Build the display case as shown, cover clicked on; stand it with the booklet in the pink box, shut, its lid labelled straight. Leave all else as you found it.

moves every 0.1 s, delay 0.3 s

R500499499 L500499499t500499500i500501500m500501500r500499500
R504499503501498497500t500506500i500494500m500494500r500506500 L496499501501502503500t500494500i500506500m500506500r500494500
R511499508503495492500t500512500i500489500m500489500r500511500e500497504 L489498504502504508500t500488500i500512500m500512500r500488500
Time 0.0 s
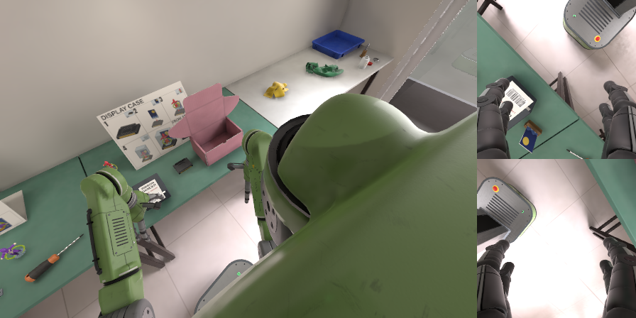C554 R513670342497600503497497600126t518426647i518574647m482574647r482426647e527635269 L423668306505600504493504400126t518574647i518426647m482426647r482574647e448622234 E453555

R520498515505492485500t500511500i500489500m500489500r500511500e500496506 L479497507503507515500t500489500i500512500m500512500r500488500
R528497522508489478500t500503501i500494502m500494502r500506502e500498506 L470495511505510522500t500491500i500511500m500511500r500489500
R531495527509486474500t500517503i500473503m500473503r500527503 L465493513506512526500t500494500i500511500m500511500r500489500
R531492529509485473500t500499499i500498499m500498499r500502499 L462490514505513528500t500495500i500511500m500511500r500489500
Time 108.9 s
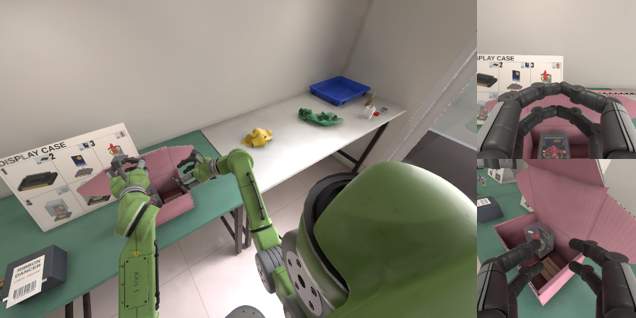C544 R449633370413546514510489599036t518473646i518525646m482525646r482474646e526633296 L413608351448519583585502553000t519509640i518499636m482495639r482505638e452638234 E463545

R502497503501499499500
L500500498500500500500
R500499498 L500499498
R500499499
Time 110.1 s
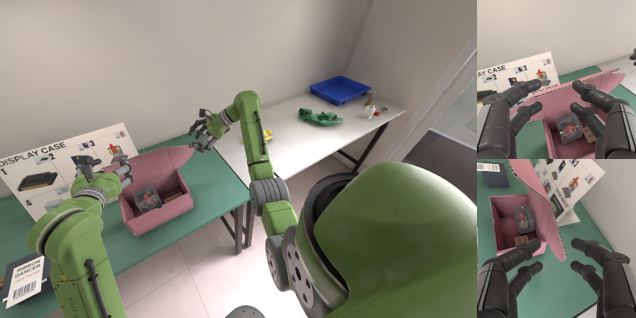C544 R456619396425566497475476594041t518471647i518529647m482529646r482471646e519607331 L408600340474536590596519520042t519529646i518471646m482471647r482529646e444631234 E463545

L466499491491516502500
R500500499 L463503494491516501500
L461507498492517501500
L460511501493517502500
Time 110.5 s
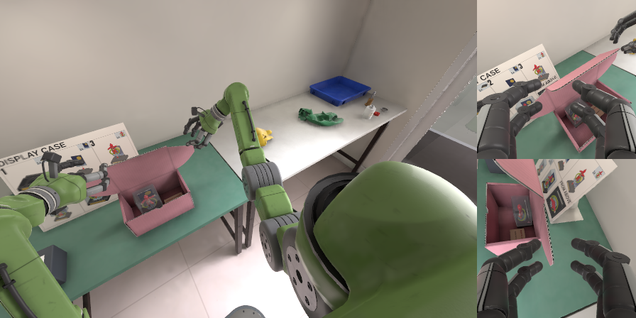C544 R453621399428570494468475591041t518471647i518529647m482529646r482471646e517605333 L395599335496550587597524491042t519529646i518471646m482471647r482529646e432622239 E463545

L462515504494517502500
L466517506494517502500
L472520509495516503500
L478522512495516504500
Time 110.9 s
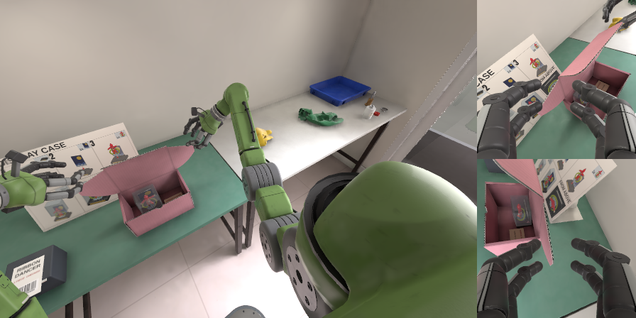C544 R453621399428570495469475592041t518471647i518529647m482529646r482471646e517605333 L380603335514558580591524467042t519529646i518471646m482471647r482529646e415611245 E463545

L484524514496516505500
L489524515497515505500
L493521513497512505500
L496515509498509504500
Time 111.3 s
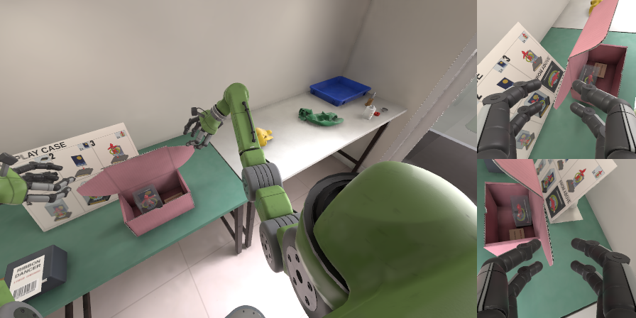C544 R453621399428570495469475591041t518471647i518529647m482529646r482471646e517605333 L369612340531565569578524443042t519529646i518471646m482471647r482529646e404601252 E463545

L499509505
L500503501500501501500
hold
hold
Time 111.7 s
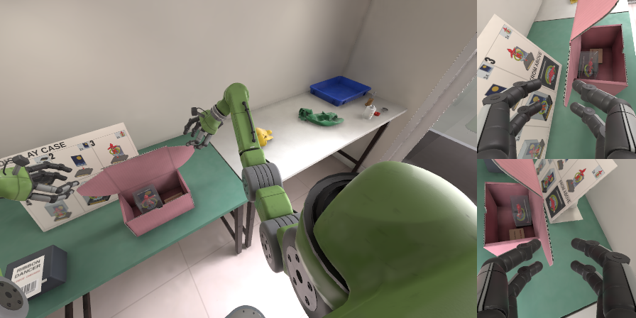C544 R453621399429570495469475591041t518471647i518529647m482529646r482471646e517605333 L366620344539569561566525429042t519529646i518471646m482471647r482529646e399595257 E463545

hold
hold
hold
R501499500 L502499499
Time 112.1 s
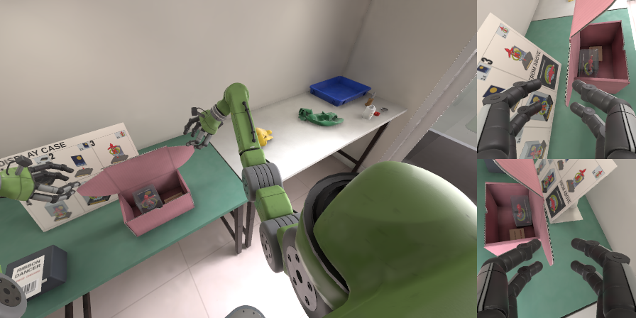C544 R453621399428570495468475591041t518471647i518529647m482529646r482471646e517605333 L365621345539569561565526429042t519529646i518471646m482471647r482529646e399594258 E463545

hold
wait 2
R496503498499499499500t500504500i500496500m500497500r500504500 L504503499499497500500t500497500i500504500m500504500r500496500
R492508498499497498500t500505500i500495500m500496500r500505500 L508507500498495499500t500496500i500505500m500505500r500495500
R490511496t500505500i500495500m500496500 L510511502498496499500t500496500m500505500
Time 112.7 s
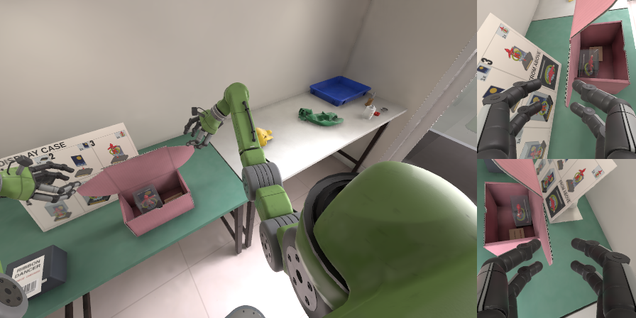C544 R453621399428570495468475592041t518471647i518529647m482529646r482471646e517605333 L366621345538570561565526429042t519529646i518471646m482471647r482529646e399595258 E463545

R490512494499499499500t500505500i500495500m500496500r500505500 L511512504t500496500i500505500m500505500r500495500
R491512493t500505500i500495500m500496500r500504500 L512513505t500496500i500505500m500505500r500495500
R491511493t500505500i500495500m500496500r500504500 L511512505500500500500t500496500i500505500m500505500
R492511493t500505500i500495500m500496500r500504500 L510512505t500496500i500505500m500505500r500495500
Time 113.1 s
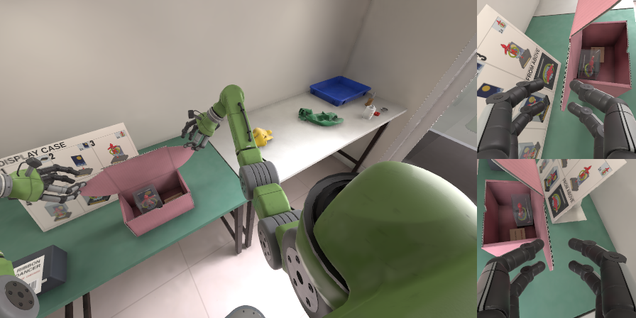C544 R449625398430571491465477591030t518477647i518523647m482525646r482476646e515605333 L369625346536571561569523432032t519524646i518476646m482476647r482524646e403599257 E463545

R493509494t500505500i500495500m500496500r500504500 L509510504t500496500i500505500m500505500r500495500
R496505496t500505500i500495500m500496500r500504500 L506506502t500496500i500505500m500505500
R499501497t500505500i500495500m500496500r500504500 Lt500496500i500505500m500505500r500495500
R500499498t500505500i500495500m500496500r500504500 Lt500496500i500505500m500505500r500495500
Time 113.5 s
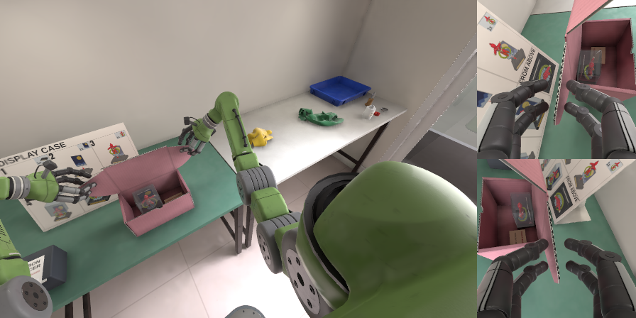C544 R445630396430571491465477591018t518483647i518518647m482520646r482481646e513608331 L373631349536571561569523432022t519519646i518482646m482482647r482518646e405603258 E463545

Rt500505500i500495500m500496500r500504500 Lt500496500i500505500m500505500r500495500
Rt500505500i500495500m500496500r500504500 Lt500496500i500505500m500505500r500495500
Rt500506500i500495500m500496500r500504500 Lt500496500i500505500m500505500r500495500
Rt500506500i500495500m500496500r500505500 Lt500496500i500505500m500505500r500495500
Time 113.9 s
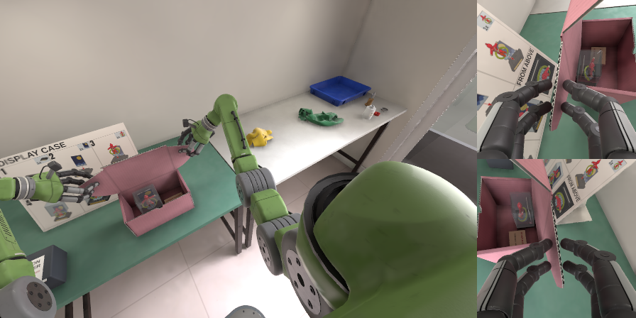C544 R445631395430571491465477591007t518489647i518512647m482516646r482485646e513608331 L374631349536571561569523432011t519514646i518487647m482488647r482513647e406603258 E463545

Rt500500499i500499499m500496500r500505500 Lt500496500i500505500m500505500r500495500
Ri500499499m500496500r500505500 Lt500496501i500501500m500501500r500499500
Rm500495500r500505500 Lt499500500i500502499m500502499r500498499
Rm500495500r500502500 Lt500496498i500508496m500509496r500491496
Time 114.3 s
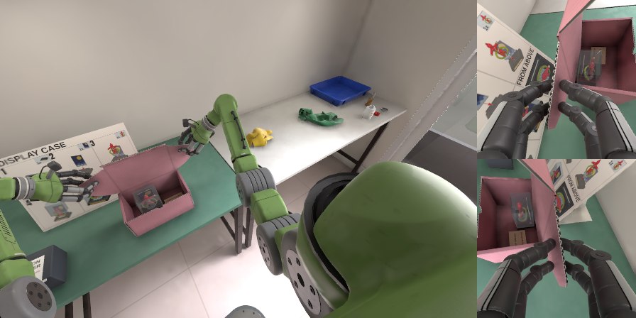C544 R445631396430571491465477591001t518492648i518510648m482511646r482490646e513608331 L374631349536571561569523432002t519510646i518492647m482492647r482510647e406603258 E463545

Rt500503499i500496498m500497498r500503498 Lt500492495i500515493m500515493r500485493
Rt500507497i500490495m500491495r500510495 Lt500489494i500518491m500518491r500481491
Rt500511495i500484493m500485492r500516492 Lt500490495
Rt500511495i500484492m500484492r500516492 Lr500483492
Ri500484493m500485493 Li500516492
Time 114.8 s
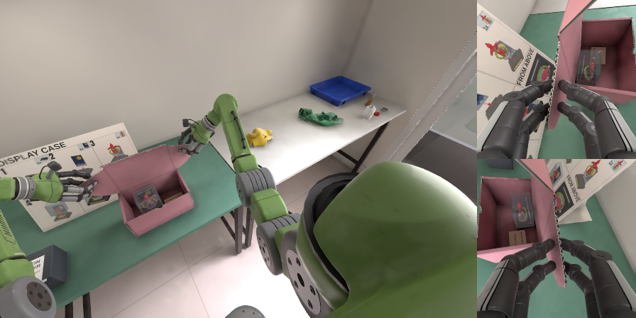C544 R445631395430571491465477591001t518492646i518509646m482509646r482492646e513608331 L374631349536571561569523432000t518508646i518493646m482493647r482508647e406603258 E463545

L500498498
R501498499
hold
hold
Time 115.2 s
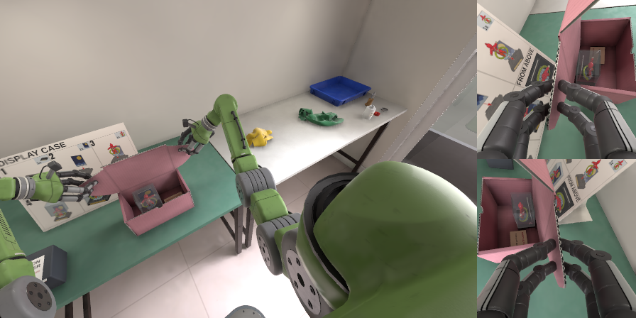C544 R445631395430571491465478591000t518493646i518508646m482508646r482493646e513608331 L374631349536571561569523432000t518508646i518493646m482493647r482508647e406603258 E463545

R503498497500504500500 L501499496499496500500
R504498494500508500500e501503496 L503499494499492499500e507514495
R505498490499513500500e503518483 L506498491499487499500e503511497
R506499487499519499500e502515489 L509498489499482499500e520524486
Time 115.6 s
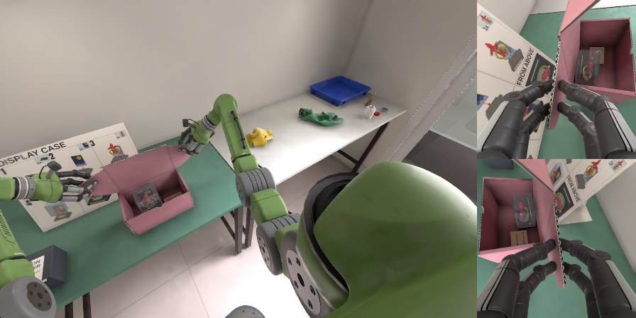C544 R445631395430571492467478592000t518493646i518508646m482508646r482493646e514609330 L374631349535571561571523433000t518508646i518494646m482494647r482508647e406604258 E463545

R506500484498523499500e504524470 L512499488499477499500
R505499482498526500500e503524466 L514499488499475498500
R502499480497528500500e501521465 L516499490499473497500
R499499480496529500500e499517467 L517499492499472497500
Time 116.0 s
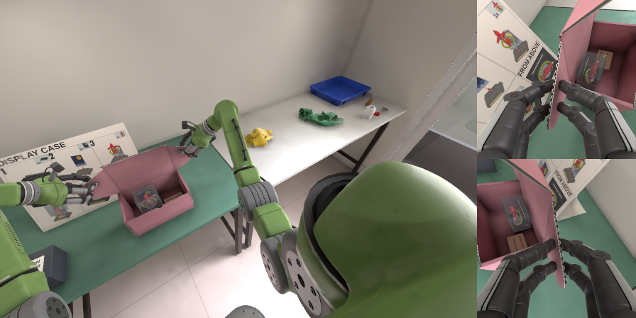C544 R447630391431572508491480598000t518493646i518507646m482508646r482494646e515617320 L377631346520572567586520453000t518508646i518494646m482493647r482508646e415614252 E463545

R497499480497529501500e497514469 L518500495499472496500
R495499481497528501500e495511472 L519500497499472496500
R492500482497528501500r500513494e493507476 L520499499500472497500
R490500482497529502500e491505479 L520499501500472497500
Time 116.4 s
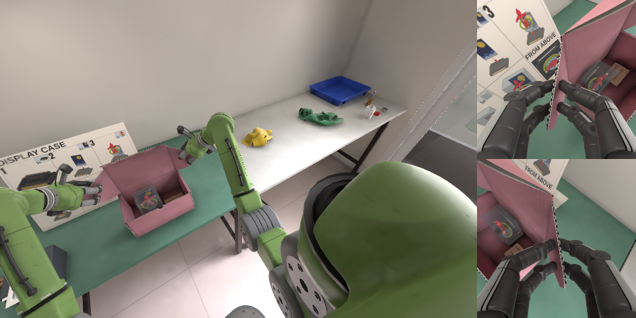C544 R447630384440573533533484593000t518493646i518507646m482508646r482494646e516625305 L383630343495573568598515491000t518509646i518494646m482493647r482507646e427622246 E463545

R489499483497528502500e489502484 L519499503501473497500i500514493
R488499485498527502500e486500489 L518499505501474497500
R487500488498525502500 L517500506501475497500
R487500490498523502500 L515500507501477498500
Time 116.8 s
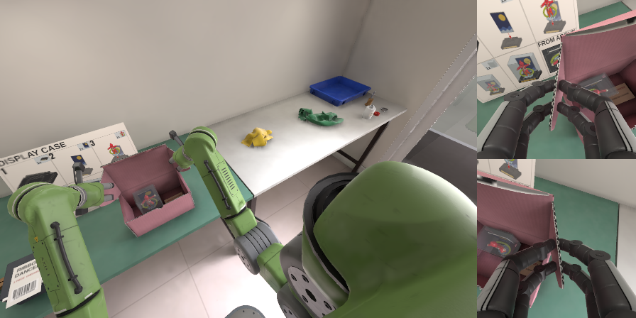C544 R444630378457574552568490572000t518493646i518507646m482508646r482494646e512628296 L390631343471574561594511532000t518509646i518494646m482493647r482507646e437625246 E463545

R489500491499519502500 L512500506501481498500
R491500492500515502500 L510500505502485499500
R495501493502510503500 L509501502504490501500
R499503493505506504500 L508503497506495503500
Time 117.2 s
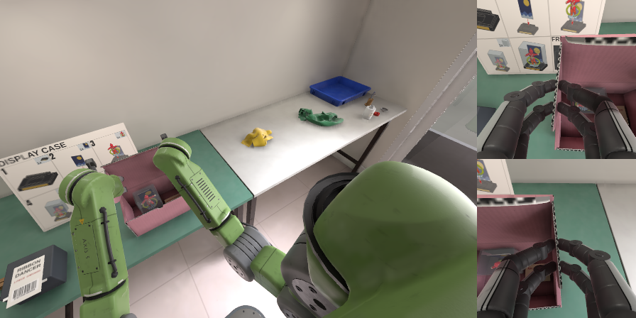C544 R440631374474574562589494545000t518493646i518507646m482508646r482494646e506626293 L395631345455574550579507561000t518509646i518494646m482494646r482507646e443623250 E463545

R503506491508502506500t500511494i500486493m500487494 L507506493509498505500
R505509489512500507500 L507509490511499507500
R507513488515500509500 L508512488514500510500
R508515488517500510500 L508515488516501511500
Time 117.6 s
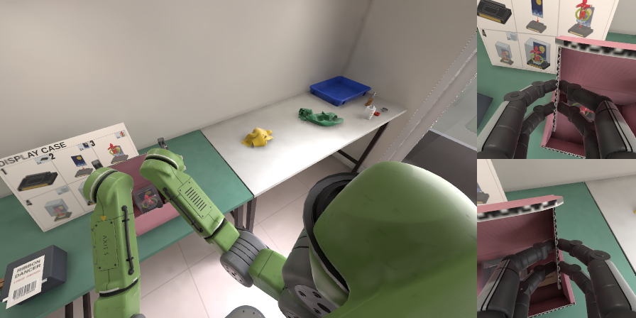C544 R439633371475566570594498535000t518493646i518507646m482508645r482493646e508629289 L398633344446566552572503570000t518508646i518494646m482494646r482507646e447627247 E463545

R508517489518498510500 L506517488517502512500
R508518491518497510500 L504518489516502513500
R507518492517498509500 L504518490516502512500
R505517493516499509500 L504518493515501510500
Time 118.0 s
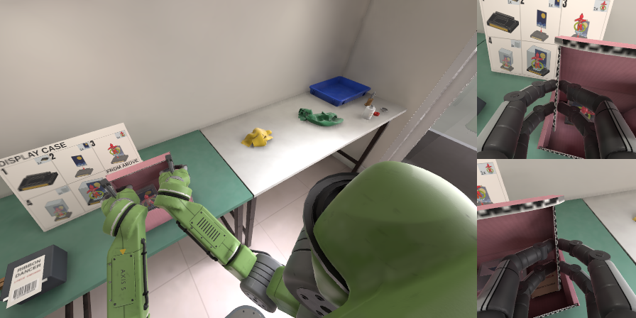C544 R442638368468547582593502536000t518493646i518507646m482507645r482493646e522639278 L400638341439547564572499569000t518509646i518494646m482494646r482507646e451638230 E463545

R503514495513499508500 L503515495512500508500
R502511496509499506500 L502511497509500506500
R501506498505500503500 L502507498505501504500
L501503499
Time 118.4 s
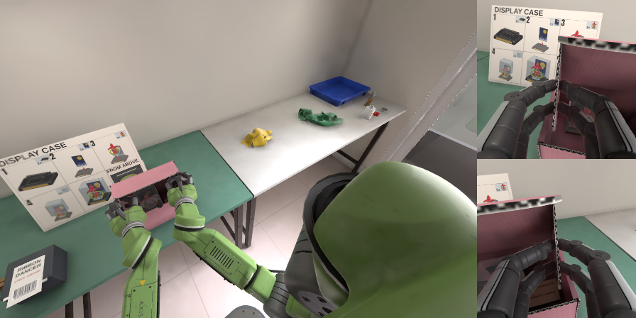C544 R444644365461523589592506539000t518493646i518507646m482507645r482494646e533644271 L401644338435523572573496568000t518509646i518495646m482494646r482507646e454644218 E463545

R500500499
hold
Rt500509496i500489495m500491496r500511495
Rt500503499i500496499m500497499r500504499 Lt500489495i499513494r499484492
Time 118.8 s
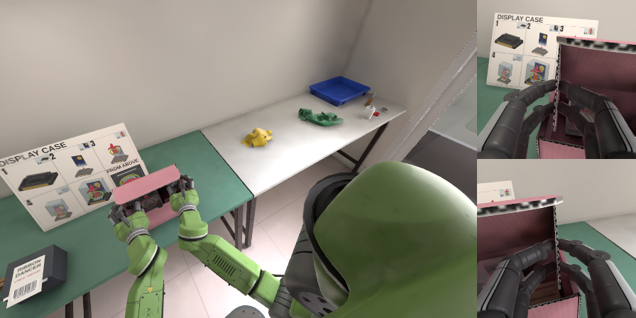C544 R444645365461519590592507539000t518493646i518507646m482507645r482493646e535645270 L402645337435518574574495567000t518508646i518494646m482494646r482508646e454645216 E463545

Rt500499500i500501500m500501500r500499500
Rt500499500i500501500m500501500r500499500
Rt500498500i500501500m500501500r500498500
Rt500498500i500502500m500502500r500498500
Rt500494500i500506500m500505500r500493500
Rt500488500i500513499m500513500r500487500
Rt500484500i500518499m500520499r500483500
Rt500481500i500519500m500526498r500481500
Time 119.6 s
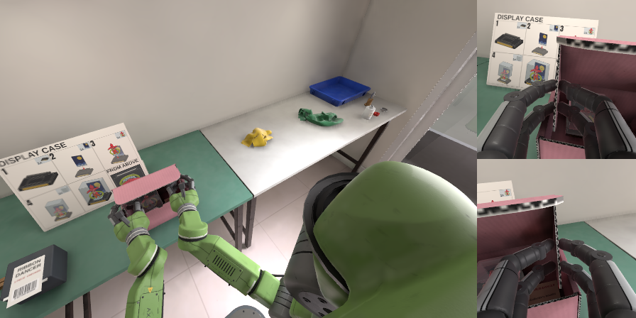C544 R444645365461518590592507539004t518490646i518510647m482511646r482491646e535645270 L402645337435518574574495567000t518508646i518494646m482494646r482507646e454645216 E463545

Rt500485500i500515501m500521499r500484500
R501499499m500508501
Rm500499501
Rm500495501
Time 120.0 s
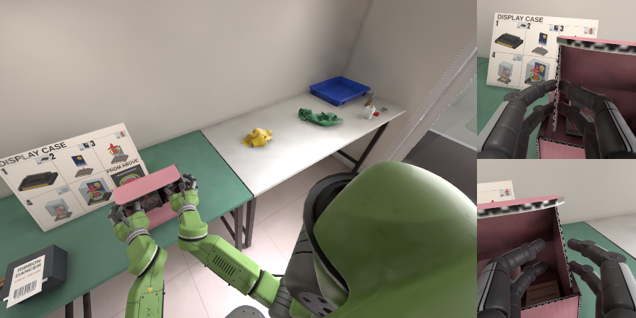C544 R444645365461518590592507539041t518471646i518529646m482533645r482473646e535645270 L402645337435518574574496567000t518508646i518494646m482494646r482507646e454645216 E463545

hold
hold
hold
R501499498
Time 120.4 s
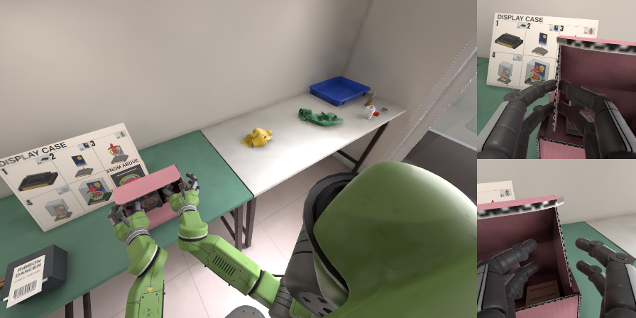C544 R444645365461518590592507539053t518465646i518534647m482536646r482465646e535645270 L402645337435518574574496567000t518508646i518494646m482494646r482507646e454645216 E463545

R502499497500499500500
R505498493500498499500
R509497488499496497500
R515496479497492495500
R520494472496490493500
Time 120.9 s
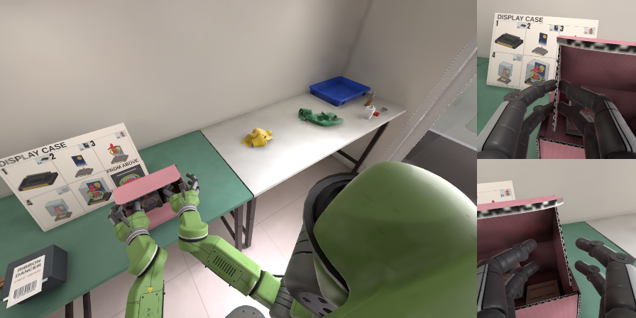C544 R445645364460519590592506540053t518465646i518535647m482535646r482465646e536645269 L402645337435518574574496567000t518508646i518494646m482494646r482507646e454645216 E463545

R521490469498490491500
R519486470500490489500
R515482472503492486500
R511479475506494484500
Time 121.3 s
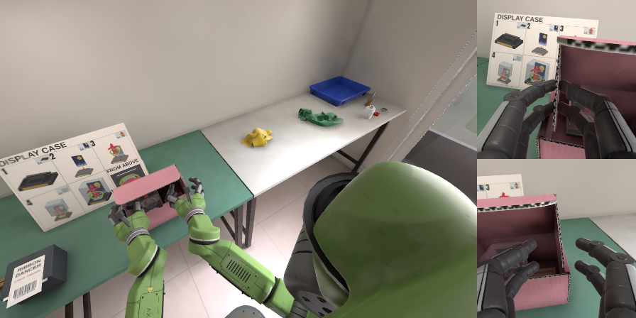C544 R451643354452526584587500550053t518465646i518535647m482535646r482465646e548642262 L402645337435518574574496567000t518508646i518494646m482494646r482507646e454645216 E463545

R507478479507494483500
R504477482507494484500
R499475485507494484500
R496474489506493484500
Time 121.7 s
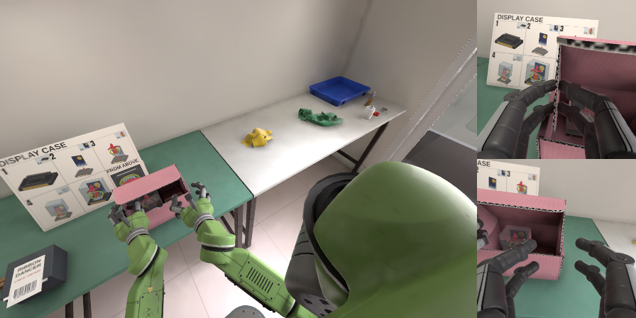C544 R457636343449532579578479559053t518465646i518535647m482535646r482465646e556637260 L402645338435518574574496567000t518508646i518494646m482494646r482507646e454645216 E463545

R492474493506493484500
R489475496506493484500
R486475499505493484500 Lt501488494i499513494m499516492r499484492
R484475501505493484500
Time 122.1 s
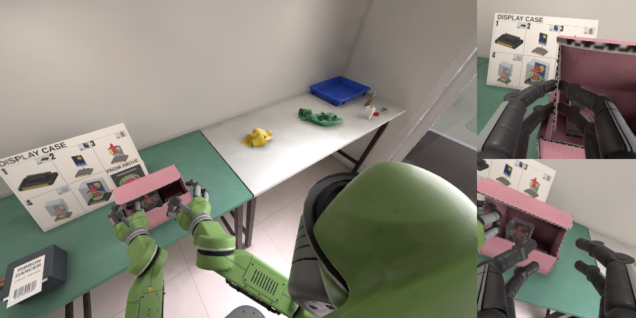C544 R457625337449537578564456563053t518465646i518535647m482535646r482465646e552635264 L402645337435518574574496567000t518508646i518494646m482494646r482507646e454645216 E463545

R482476503505492484500
R480478505504492484500
R480481506503492484500
R480484507503491484500
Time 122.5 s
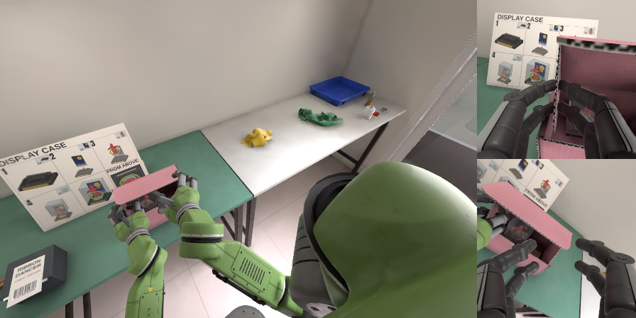C544 R450615337451542576544437564054t518465646i518535647m482535646r482465646e538633269 L402645337435518574574496567000t519508646i518494646m482494646r482507646e454645216 E463545

R479486508503491484500
R479489508503491485500
R481494508502490485500
R482498508501490485500
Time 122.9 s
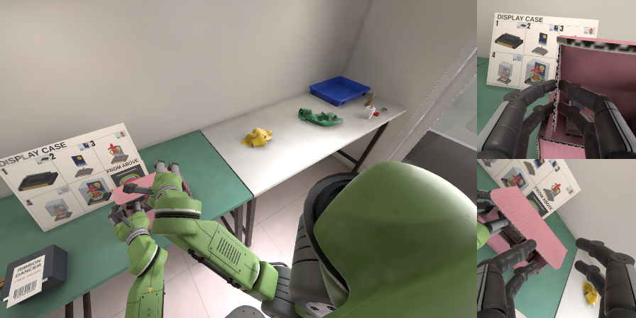C544 R442608340452550572519426564054t518465646i518535647m482535646r482465646e522627275 L402645337435518574574496567000t519508646i518494646m482494646r482507646e454645216 E463545

R484502507501490485500
R486506506501490485500
R488510506501490486500
R489511505500491487500
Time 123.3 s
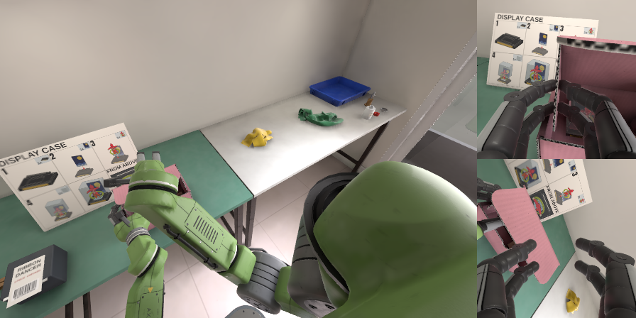C544 R433606343455559567492423563054t518465646i518535647m482535646r482465646e512621280 L402645337435518574574496567000t519508646i518494646m482494646r482507646e454645216 E463545

R492509503500493489500
R495506502500495493500
R498503501
R500501500500499499500
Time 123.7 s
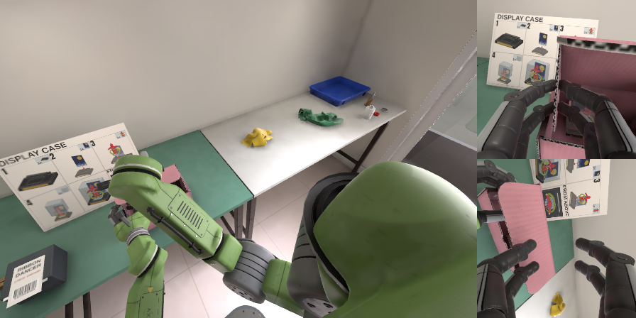C544 R428611346460568562467426559054t518465646i518535647m482535646r482465646e506618283 L402645337435518574574496567000t519508646i518494646m482494646r482507646e454645216 E463545

hold
hold
R500499499
hold
